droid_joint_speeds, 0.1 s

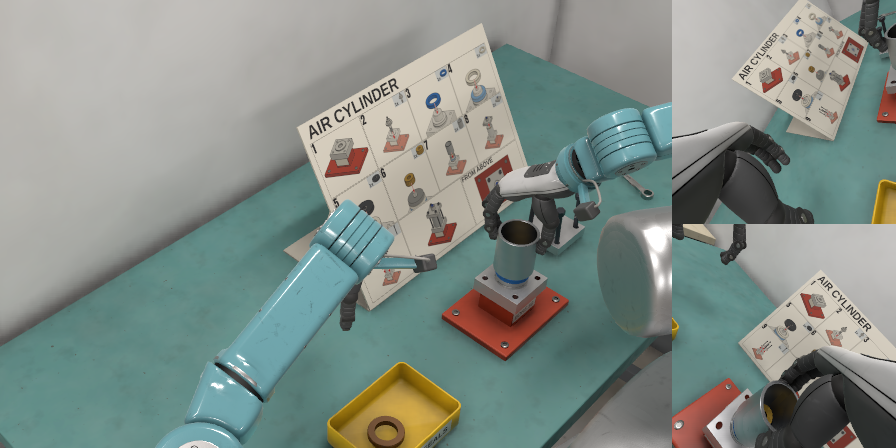R joints 144 41 -108 120 86 -61 60, 517 -101 151, 0 0 -100, 92 40 0, 51, tips 15 12 124, 24 78 126, 7 77 125. L joints 117 54 -73 120 80 -85 50, 526 189 172, 0 0 -100, -96 28 0, 57, tips 15 -10 124, 21 -83 126, 4 -83 125. Torso joints 149. Base. Camera -159 616 1005, 64 -40 -66, -52 -85 0

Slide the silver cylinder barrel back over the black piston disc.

[-0.04, 0.00, -0.02, 0.03, -0.07, 0.02, 0.04, 0.62, 0.000, 0.000, 0.000, 0.000, 0.000, 0.000, 0.000, 0.000, 0.000, 0.00, 0.00, 0.00, 0.00, 0.00, 0.00, 0.00, 0.39, 0.000, 0.000, 0.000, 0.000, 0.000, 0.000, 0.000, 0.000, 0.000, 0.000, 0.000, 0.000, 0.00]
